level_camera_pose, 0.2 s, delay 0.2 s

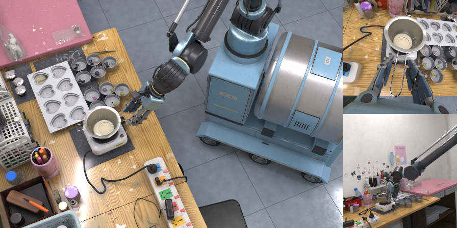R -117 1430 814, -55 83 -13, -25 -1 97, 44. Camera 1554, 1 87 50, 100 -2 0
R471858454445583487475499597044

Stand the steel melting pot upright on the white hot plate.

R471856454445582487475499597066
